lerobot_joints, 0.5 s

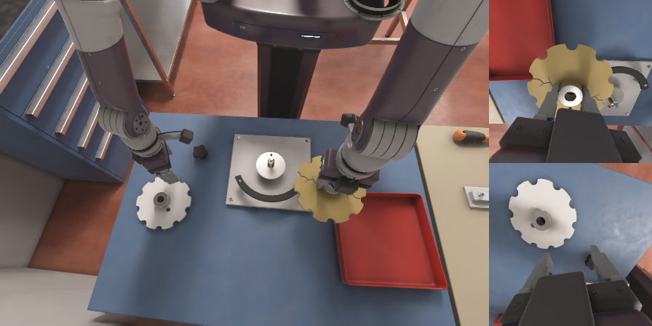R joints 5 45 28 82 0 25 51, 482 -228 952, 0 0 -100, -83 -56 0, 76. L joints 0 33 30 93 1 24 -2, 450 190 999, 0 -1 -100, 0 -100 1, 43. Torso joints 857. Base. Camera 649 60 1498, -37 -15 -92, -25 97 -6
{"right_j1.pos": 5.3, "right_j2.pos": 45.0, "right_j3.pos": 27.8, "right_j4.pos": 81.9, "right_j5.pos": 0.0, "right_j6.pos": 25.1, "right_j7.pos": 50.6, "right_grip.pos": 81, "left_j1.pos": 0.5, "left_j2.pos": 33.0, "left_j3.pos": 29.9, "left_j4.pos": 92.8, "left_j5.pos": 1.3, "left_j6.pos": 24.1, "left_j7.pos": -1.7, "left_grip.pos": 46, "t1.pos": 857.4, "forward.pos": 0.0, "left.pos": 0.0, "turn_left.pos": 0.0}

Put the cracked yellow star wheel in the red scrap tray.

{"right_j1.pos": 7.2, "right_j2.pos": 55.1, "right_j3.pos": 20.9, "right_j4.pos": 68.4, "right_j5.pos": -0.1, "right_j6.pos": 35.5, "right_j7.pos": 100.1, "right_grip.pos": 81, "left_j1.pos": 15.1, "left_j2.pos": 42.9, "left_j3.pos": 24.3, "left_j4.pos": 79.7, "left_j5.pos": 0.5, "left_j6.pos": 32.6, "left_j7.pos": -15.5, "left_grip.pos": 35, "t1.pos": 857.6, "forward.pos": 0.0, "left.pos": 0.0, "turn_left.pos": 0.0}
